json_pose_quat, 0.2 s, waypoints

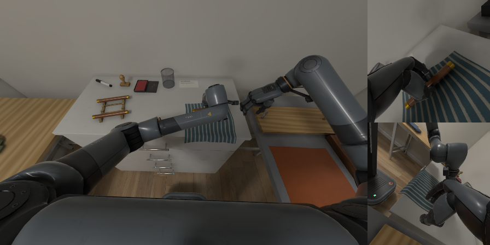R 493 -295 967, 0 0 -100, -1 100 0, 43, tips 17 17 124, 26 77 125, 6 76 124, -13 40 67. L 580 -123 882, 0 1 -100, -100 0 0, 19, tips 17 -30 122, 25 -68 124, 6 -65 123, -13 -40 63. Base. Head 2 55. Camera 123 2 1395, 57 2 -82, 3 -100 0
{"right": {"position": [0.493, -0.295, 0.967], "rotation": [0.001, 0.004, -1.000, -0.002], "gripper": 0.043, "thumb": [0.017, 0.017, 0.124], "index": [0.026, 0.077, 0.125], "middle": [0.006, 0.076, 0.124], "ring": [-0.013, 0.040, 0.067]}, "left": {"position": [0.580, -0.123, 0.882], "rotation": [0.003, -0.708, 0.706, 0.002], "gripper": 0.019, "thumb": [0.017, -0.030, 0.122], "index": [0.025, -0.068, 0.124], "middle": [0.006, -0.065, 0.123], "ring": [-0.013, -0.040, 0.063]}, "base": [0.000, 0.000, 0.000], "head": [0.032, 0.959]}

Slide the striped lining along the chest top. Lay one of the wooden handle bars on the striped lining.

{"right": {"rotation": [-0.005, 0.004, -1.000, -0.008], "middle": [0.006, 0.078, 0.124], "ring": [-0.013, 0.039, 0.067]}, "left": {"position": [0.588, -0.073, 0.922], "rotation": [0.004, -0.708, 0.706, 0.001], "gripper": 0.032, "thumb": [0.017, -0.021, 0.124], "index": [0.026, -0.073, 0.125], "middle": [0.006, -0.072, 0.124], "ring": [-0.013, -0.040, 0.065]}, "head": [0.029, 0.957]}
